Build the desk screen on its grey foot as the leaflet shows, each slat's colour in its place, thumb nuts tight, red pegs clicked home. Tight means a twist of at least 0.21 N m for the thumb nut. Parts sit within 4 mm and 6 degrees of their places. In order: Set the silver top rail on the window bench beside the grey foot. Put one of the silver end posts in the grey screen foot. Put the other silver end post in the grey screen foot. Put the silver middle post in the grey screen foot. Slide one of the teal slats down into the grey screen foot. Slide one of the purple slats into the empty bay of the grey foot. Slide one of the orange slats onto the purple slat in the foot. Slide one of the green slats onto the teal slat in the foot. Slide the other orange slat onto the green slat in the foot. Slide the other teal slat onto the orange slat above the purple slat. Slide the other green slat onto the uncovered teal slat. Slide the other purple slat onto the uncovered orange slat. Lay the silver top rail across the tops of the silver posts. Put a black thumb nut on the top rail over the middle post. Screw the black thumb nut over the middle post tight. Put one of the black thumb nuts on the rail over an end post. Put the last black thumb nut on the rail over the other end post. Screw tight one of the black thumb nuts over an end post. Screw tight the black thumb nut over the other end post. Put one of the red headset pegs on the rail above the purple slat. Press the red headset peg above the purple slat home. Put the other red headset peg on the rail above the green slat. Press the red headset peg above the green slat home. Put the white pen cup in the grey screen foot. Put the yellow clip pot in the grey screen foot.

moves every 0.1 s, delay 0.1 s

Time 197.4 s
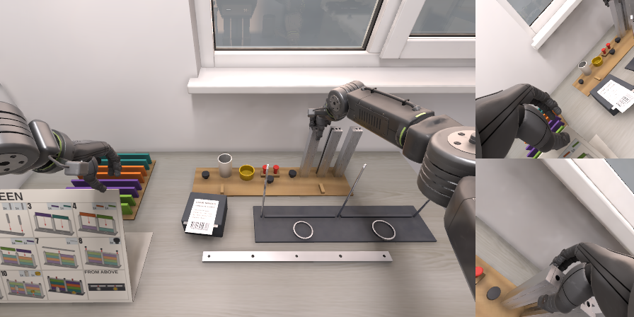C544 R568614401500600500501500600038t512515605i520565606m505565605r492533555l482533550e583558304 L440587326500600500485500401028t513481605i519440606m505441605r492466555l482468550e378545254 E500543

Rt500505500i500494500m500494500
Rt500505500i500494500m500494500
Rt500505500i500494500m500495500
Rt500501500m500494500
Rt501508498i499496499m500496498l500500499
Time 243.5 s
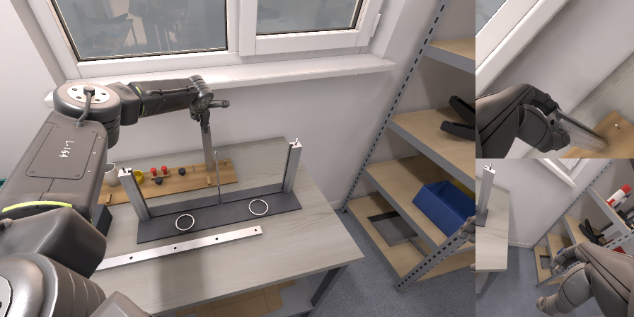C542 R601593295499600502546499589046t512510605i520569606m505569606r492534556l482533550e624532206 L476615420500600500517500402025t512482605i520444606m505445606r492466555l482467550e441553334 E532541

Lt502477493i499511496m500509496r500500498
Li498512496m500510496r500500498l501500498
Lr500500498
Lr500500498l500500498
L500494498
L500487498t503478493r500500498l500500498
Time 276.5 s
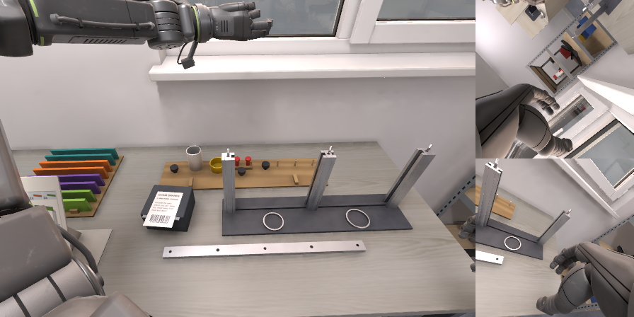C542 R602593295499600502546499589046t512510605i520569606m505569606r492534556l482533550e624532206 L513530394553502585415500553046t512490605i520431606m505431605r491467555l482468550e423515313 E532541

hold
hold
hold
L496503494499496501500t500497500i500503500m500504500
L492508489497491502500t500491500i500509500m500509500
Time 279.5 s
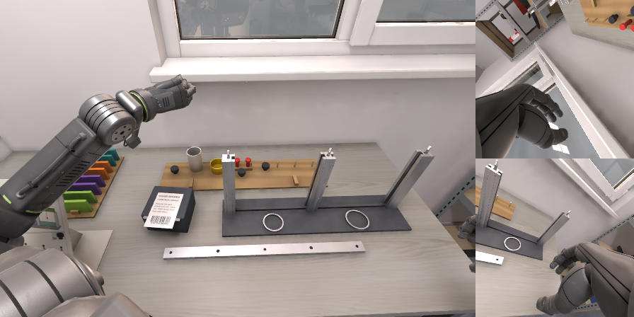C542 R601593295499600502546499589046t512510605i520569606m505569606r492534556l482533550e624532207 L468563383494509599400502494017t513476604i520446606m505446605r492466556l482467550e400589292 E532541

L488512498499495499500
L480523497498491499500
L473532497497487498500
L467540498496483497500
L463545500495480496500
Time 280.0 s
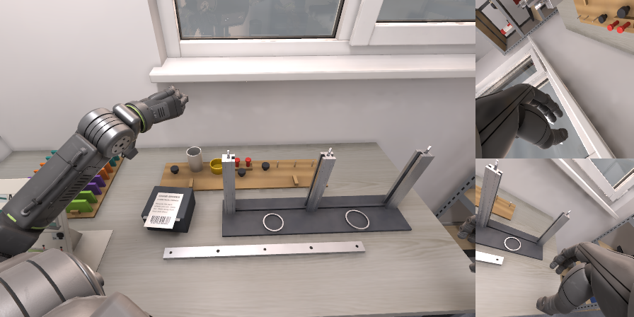C542 R601593295499600502546499589046t512510605i520569606m505569606r492534556l482533550e624532207 L461571382484511598401503483017t513476604i520446606m505446605r492466556l482467550e401596287 E532541

L461547502493477495500
L461548505492475493500
L460547509491472492500
L460545513491470490500
L459542517490469489500
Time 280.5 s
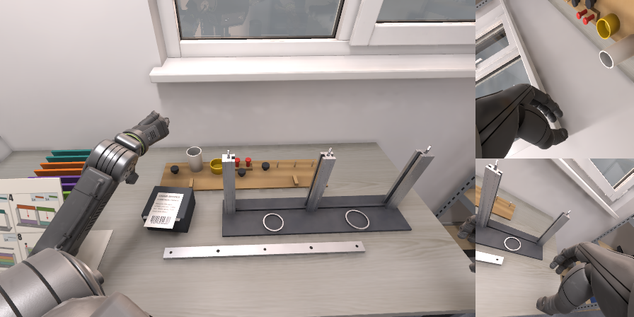C542 R602593295499600502546499589046t512510605i520569606m505569606r492534556l482533550e624532207 L444591384453524585414508450017t513476604i520446606m505446605r492466556l482467550e412612277 E532541

L459539521489469488500e549525519
L459534524489469487500
L458531528490469487500
L457527531490469486500
L456524534490469485500
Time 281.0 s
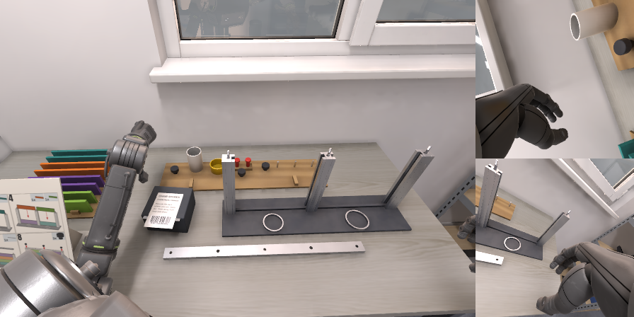C542 R601593295499600502546499589046t512510605i520569606m505569606r492534556l482533550e624532207 L425608393428545553445511417017t513476604i520446606m505446605r492466556l482467550e431622285 E532541

L454521537490470484500
L453518539491471484500
L453516539491473485500
L454513537492476487500
L459512531494481489500
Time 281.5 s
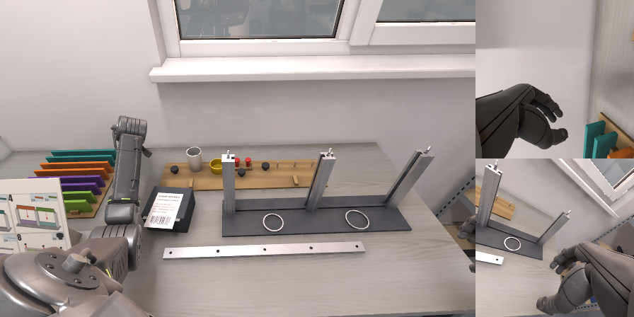C542 R601593295499600502546499589046t512510605i520569606m505569606r492534556l482533550e624532206 L406618408427567514486505401017t513476604i520446606m505446605r492466556l482467550e442613307 E532541

L465510524496486491500
L473509515498491494500
L479508508499495496500
L487505503
hold
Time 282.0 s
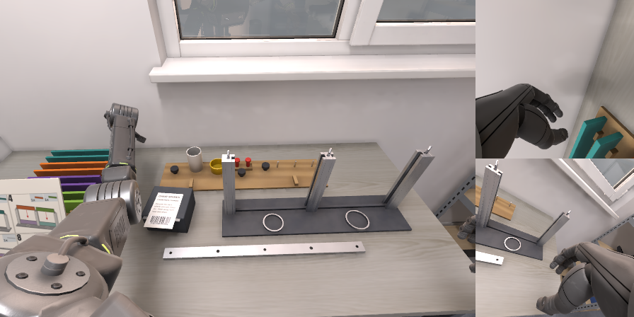C542 R601593295499600502546499589046t512510605i520569606m505569606r492534556l482533550e624532206 L394624416433574498503499400017t513476604i520446606m505446605r492466556l482467550e441597322 E532541

hold
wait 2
R500502499 L499501499
R500509499e500509501 L500508499e501508501
R500518498e500518501 L500516499e501517501
R501524498e500525500 L501523499e501525501
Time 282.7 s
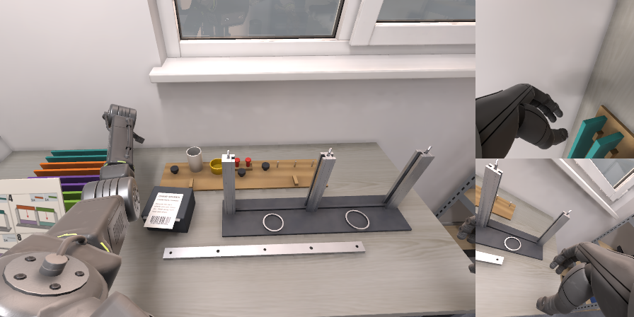C542 R601594295499600502546499589046t512510605i520569606m505569606r492534556l482533550e624532206 L393624416433574498503500400017t513476604i520446606m505446605r492466556l482467550e440595322 E532541

R501524499e500526500 L500524499e501526501
R500519499e500521501 L500519499e500521501
hold
hold
L500499498
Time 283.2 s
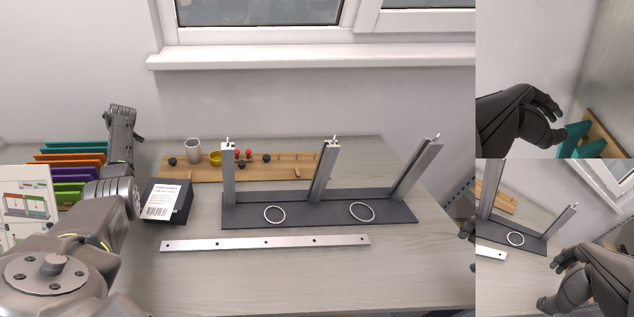C542 R601593295499600502546499589046t512510605i520569606m505569606r492534556l482533550e624532206 L393624416433574498503500400017t513476604i520446606m505446605r492466556l482467550e440595322 E532541

hold
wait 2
L496504498
L493508498
L489511498
L488513498
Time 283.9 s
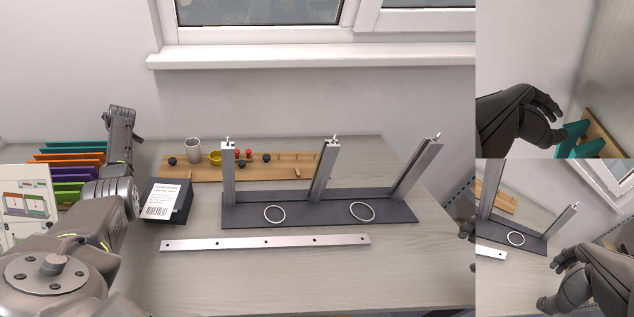C542 R601593295499600502546499589046t512510605i520569606m505569606r492534556l482533550e624532206 L392625416433574498503500400017t513476604i520446606m505446605r492466556l482467550e440595322 E532541

L488512498
L490511497
L493507497
hold
hold
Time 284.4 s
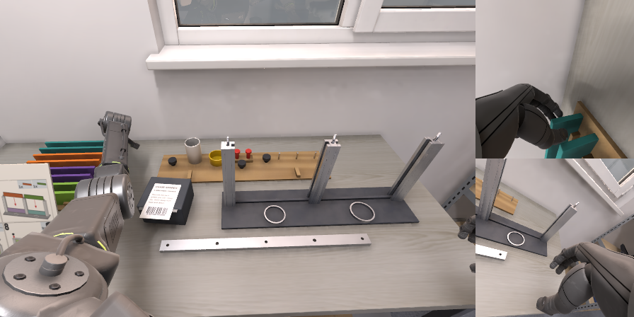C542 R601593295499600502546499589046t512510605i520569606m505569606r492534556l482533550e624532206 L388630416433574498503500400017t513476604i520446606m505446605r492466556l482467550e438594322 E532541

hold
hold
L500499499t500495500i500506500m500505500
hold
Lt500495500i500506500m500505500
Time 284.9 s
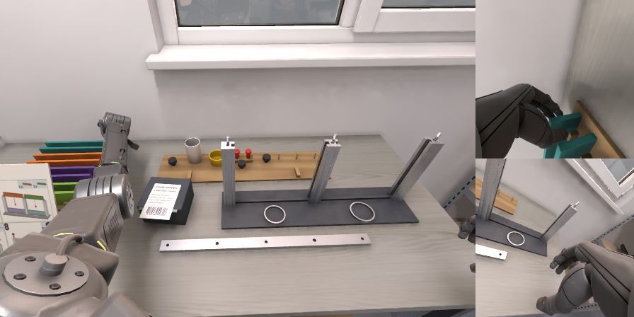C542 R601593295499600502546499589046t512510605i520569606m505569606r492534556l482533550e624532206 L388631416433574498503500400013t513474604i520449606m505448605r492466556l482467550e438594322 E532541

L500499499t500495500i500506500m500505500
Lt500499500i500504500m500505500
Lt500501500i500501499m500505500
Lt500494498i499505498m500502499l500500499
R500500499 Lt501484495i498507497m500504497r500500498l500500498
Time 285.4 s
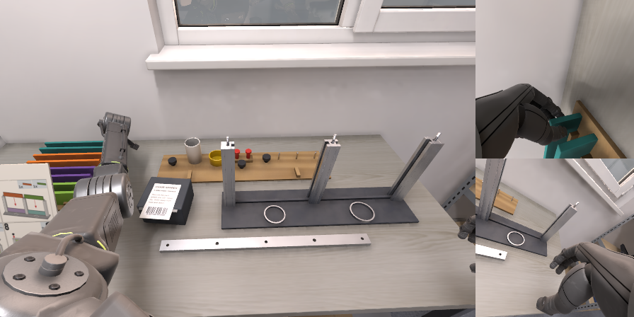C542 R601593295499600502546499589046t512510605i520569606m505569606r492534556l482533550e624532206 L387631416433574498503500400007t513473605i520453606m505454606r492466556l482467550e438593323 E532541

Lt502477491i498511496m499506495
Lt503477490m499508495r500500497l501500498
Lt503478491i498512495m499509495l501500498
Lt503480491r500500498
Lt503480492i496512495r500500498l500500498
L500499498500500501500r500500498l500500498
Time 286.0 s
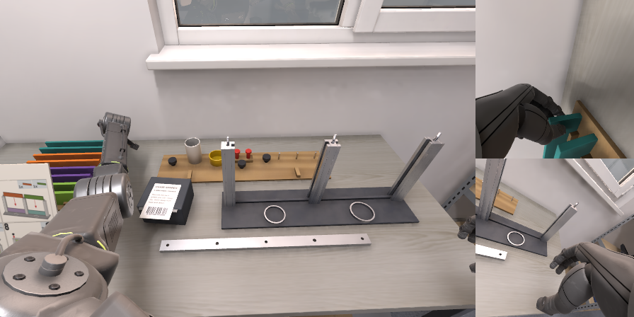C542 R601593295499600502546499589046t512510605i520569606m505569606r492534556l482533550e624532206 L387631416433574498503500400004t513469604i522454606m505453605r492466552l483467547e438593323 E532541

hold
Lr500500498l500499498
hold
L501497499
L501493499r500499498l500499499
L502490499500500501500
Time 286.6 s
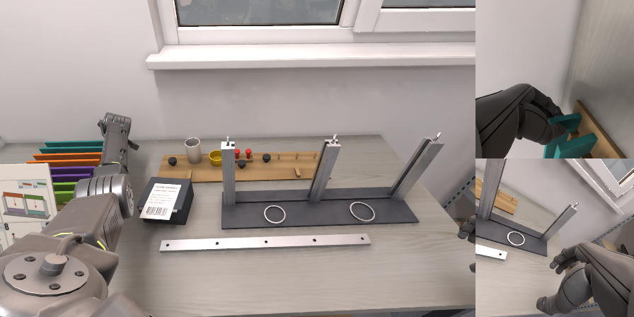C542 R601593295499600502546499589046t512510605i520569606m505569606r492534556l482533550e624532206 L387630416433574498503500400004t512469604i520453606m505453605r492466549l482466544e438593322 E532541

L502487498500500502500
L502487498
L502488498500500502500
L502490499r500499499l500499499
hold
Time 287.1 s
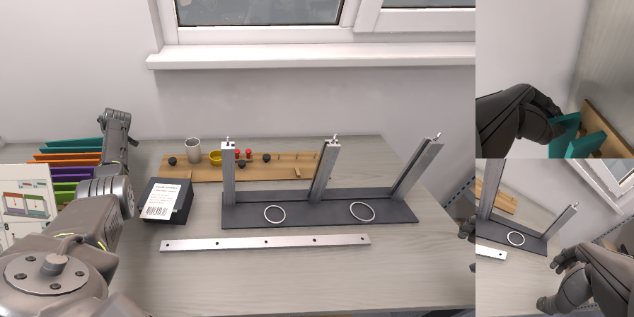C542 R601593295499600502546499589046t512510605i520569606m505569606r492534556l482533550e624532206 L388626416431573498503500400004t512469604i520454606m505453605r492465548l482465544e438594322 E532541

hold
hold
hold
L500499498501500501500t504475489i497514494m499512494
L499499498t506464479i495521490m499517490
Lt507461475i495522488m499519488
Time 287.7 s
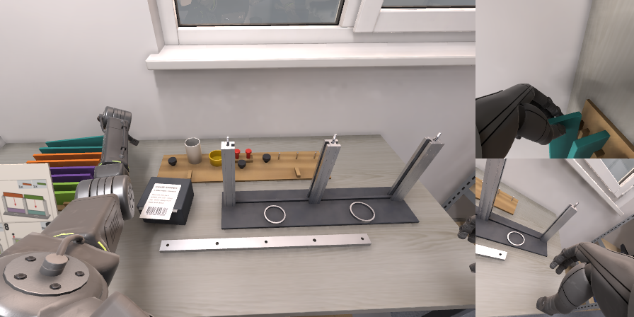C542 R601593295499600502546499589046t512510605i520569606m505569606r492534556l482533550e624532206 L388625416431572498503500400004t512469604i520454606m504453605r492464547l482465543e438594322 E532541

Lt507461474i495523488
L501498499500500503500i494522488m499519488
L502497499500500505500r499499500
L504496499500500507500
L504495499500500508500
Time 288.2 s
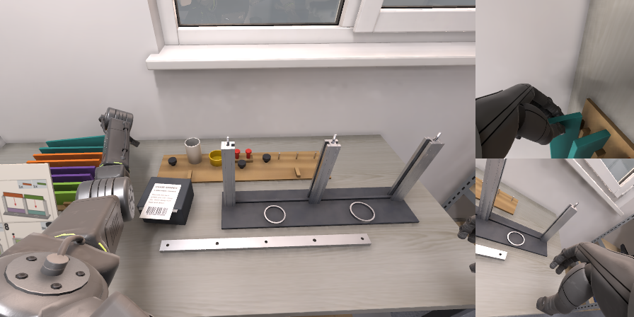C542 R601593295499600502546499589046t512510605i520569606m505569606r492534556l482533550e624532206 L388625416428570498503500400003t512469604i521454606m505453605r492464547l482465543e438595322 E532541

L503495498500500508500
L502496498500500507500
L502497498500500505500
hold
hold
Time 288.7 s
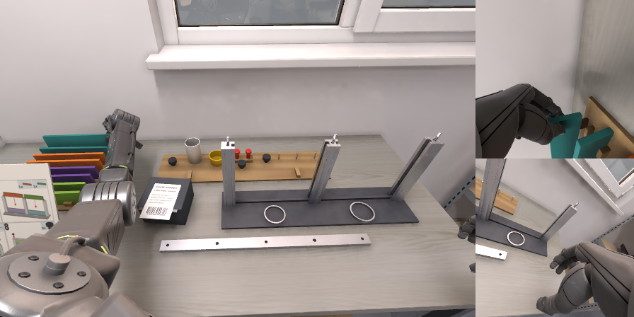C542 R601593295499600502546499589046t512510605i520569606m505569606r492534556l482533550e624532206 L389624416422563498503500400002t512469604i521454606m505453605r491464547l482465543e439596321 E532541

hold
L500498499
R501494498e500495501 L500493499e502493501
R501486498e500487501 L500485499e502485501
R500477499e500478501 L500476498e501477501
R500474499e500474502 L500472498e501473501
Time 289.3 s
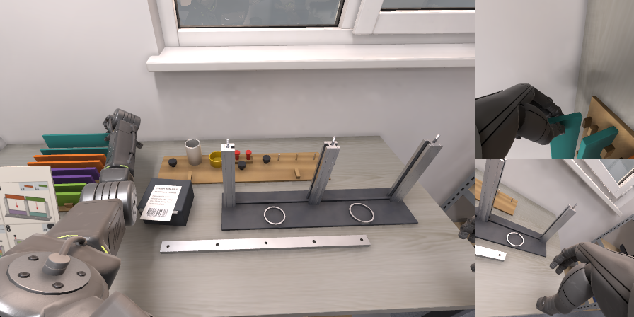C542 R602593295499600502546499589046t512510605i520569606m505569606r492534556l482533550e624533206 L389624416422562498503500400002t512469604i521454606m505453605r491464547l482465543e439597321 E532541

R500476499e500475502 L500475498e501474501
R500484498e500483501 L501483498e501482501
Le500491501
hold
L500498499
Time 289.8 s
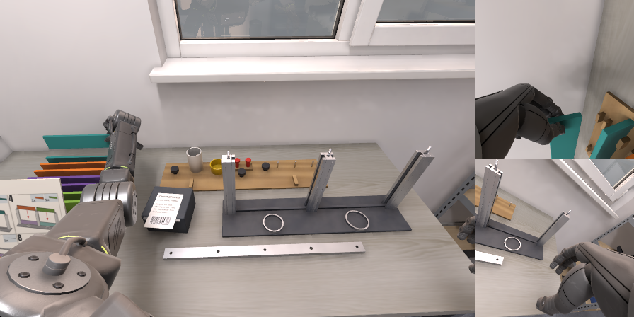C542 R601594295499600502546499589046t512510605i520569606m505569606r492534556l482533550e624532206 L389624416422562498503500400002t512469604i521454606m505453605r491464547l482465543e439597321 E532541

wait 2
Lt508462475m498520487
R499498500500499500500t500504500i500496500m500495500 L503498498
R493494504501497500500t500509500i500490500m500490500 L511496496500501502500
R484488509501493499500i500491500 L521494494500502505500
R472481516501489498500t500507499i499497500m500497499r500500499l500500499 L535492490500504508500
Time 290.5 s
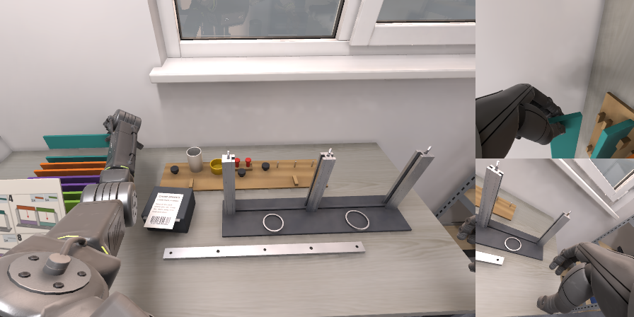C542 R601593295499600502545499589039t512513605i520565606m505564606r492534556l482533550e624532207 L390624416422562498503500400003t513469604i521454606m506453605r491464547l482465543e440597321 E532541

R463475522502485497500t500501500i500497500m500497500l500501500 L546489485500507510500
R455470527502482497500t500502500m500499500l500501500e485477534 L556486478500512510500
R450467530502481497500t501507499i500494499m500495499l500500499e482475536 L560482470500518509500
R448465531502480497500t500503500i500498500m500498500l500499500e479475537 L559479461501525508500
R447465531502479498500t500505499i500497499m500497499e478478537 L554477455501530506500
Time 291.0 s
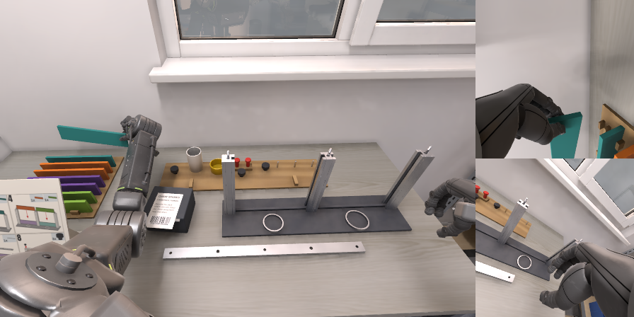C542 R586583305502600504525496597025t513520605i520558605m505558605r492534555l482533550e619524217 L408619410415552509490500401003t513469604i521454606m506453605r491464547l482465543e444611310 E532541

R448465531503479498500t500499500i500501500m501500500r500500501l500500501e477481536 L547476451501533504500
R448465531503479498500t500499500 L541476450500535501500
R448465531503479497500 L535476451499536500500
R448465532503479497500 L531476453498536499500
R448465532503479497500e471491536 L530477454498537499500
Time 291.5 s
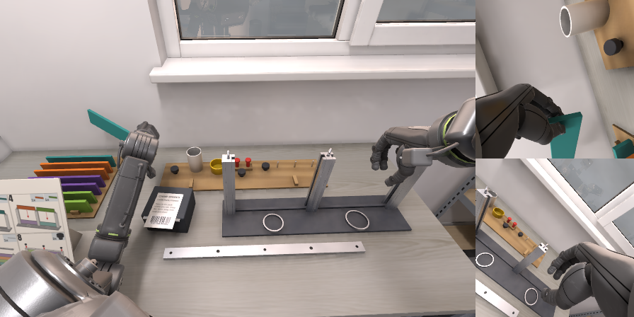C542 R564569319505600507495493600022t513522604i520557605m506556605r492534556l482533550e609516233 L428610392426548547446500416003t513469604i521454606m506453605r491464547l482465543e433621289 E532541

R448465532503479497500e469494536 L529477455498537499500
R449465531503480497500e467496536 L530477456498537498500
R449466531503480497500e465500537 L530476457497537498500
R450467531503480498500e463503537 L532476459497537499500e468478481
R454474529503481498500e464506535 L533476460497537499500t509461475i494523488
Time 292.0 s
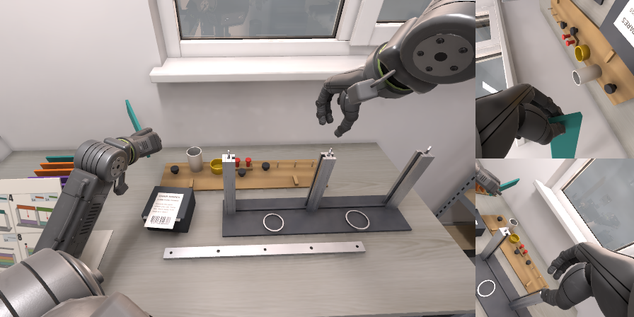C542 R542554333507599512466491593022t513522604i520557605m506556605r492534556l482533550e596513249 L442601374460551576411500454003t513469604i521454606m506453605r491464547l482465543e415615274 E532541

R466493524502485499500e473511529 L536476461498537499500
R479512518502490499500 L538476462498537499500
R492522511 L542475462499537500500i494524487
R499521505 L545475463499537500500
R501514501 L548474464500537500500t505462475i494526486m498518488e486477522
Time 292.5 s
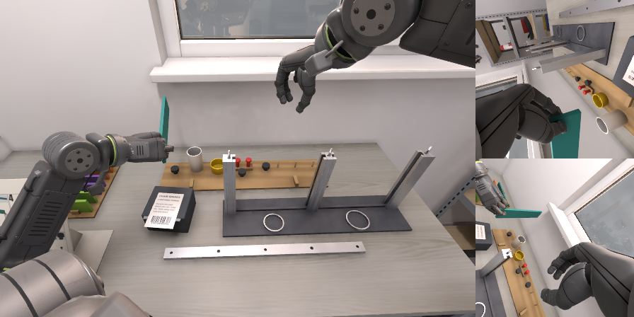C542 R529552344506599515447491584022t513522604i520557605m506556605r492534556l482533550e587517260 L459591358504555584400499505002t516469604i520453606m506454605r491464547l482465543e406607271 E532541

L551475465500537499500e485471528
L554475467500537499500e488469535
L557475468501536498500e494469542
L560474470501535498500
L560476472502533498500e505465552
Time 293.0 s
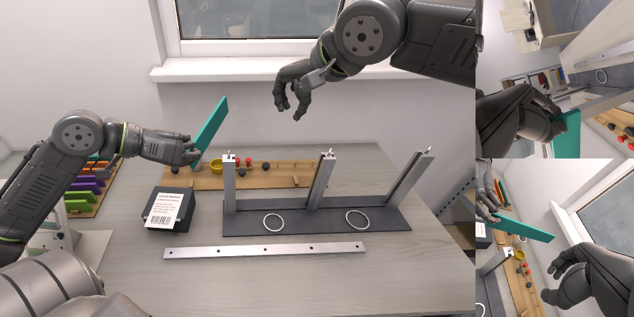C542 R529555344506599516447490584022t513522604i520557605m506556605r492534556l482533550e587519261 L481582344545555571416499554002t516469604i520453606m505455605r491464547l482465543e401596283 E532541

L555478476502529498500t503462475
L546482481502523498500
L535486486501517498500
L524490490501512498500
L513493495
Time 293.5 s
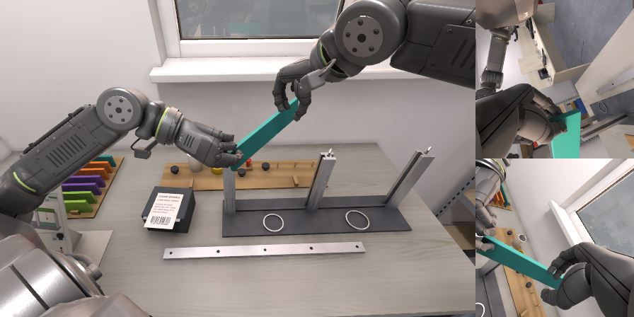C542 R529556344506599516447490584022t513522604i520557605m506556605r492534556l482533550e587519260 L503574334570552549443499582002t515469604i520453606m505455605r491464547l482465543e402580302 E532541

hold
hold
L500499498500500499500
L500499498
Lt502462476m499517489
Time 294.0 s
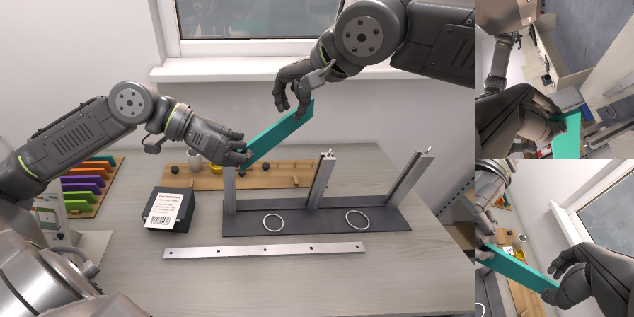C542 R529556344506599516447490584022t513522604i520557605m506556605r492534556l482533550e587519260 L507572333573551545448500585002t515469604i520453606m505455605r491464547l482465543e403576305 E532541

hold
R499502502498498499500
R496506506496494497500
R493510511493490495500
R491514514491488493500
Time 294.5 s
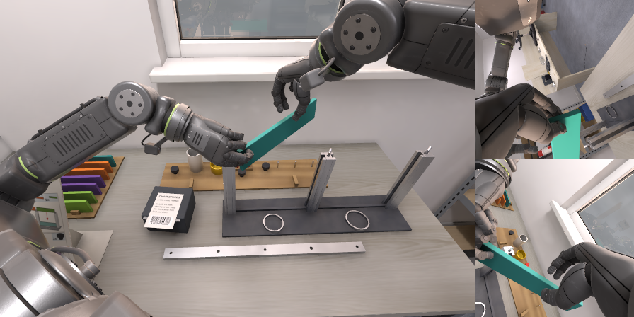C542 R528556345507599514445492583022t513522604i520557605m506556605r492534556l482533550e586520262 L507572333573551545448500585002t514469604i520453606m505454605r491464547l482465543e403576305 E532541

R492517513492489494500
R495519509495492496500
R499519504497495498500
R502517500499498499500
R502512499
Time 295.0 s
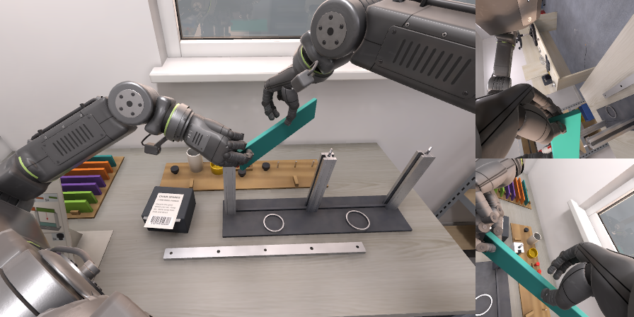C542 R526564350513599505434504575022t513522604i520557605m506556605r492534556l482533550e578527269 L507572333573551545448500585002t514469604i520453606m505454605r491464547l482465543e403576304 E532541

hold
hold
hold
hold
R501500498 Lt502462476
